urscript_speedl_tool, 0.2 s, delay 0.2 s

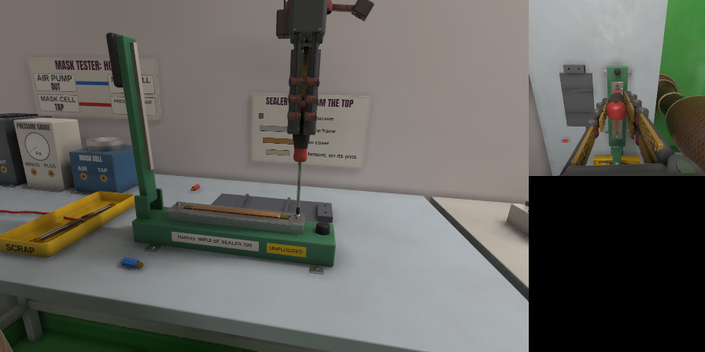R 65 45 488, 1 100 1, -14 1 -99, 31. Base. Camera 296, 1 29 96, 100 -3 0

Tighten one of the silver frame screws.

speedl(in_tool([0.011, -0.001, 0.004, 0.00, 0.00, 0.00]), a=5)
rq_move(255)
set_base([0.000, 0.000, 0.00])
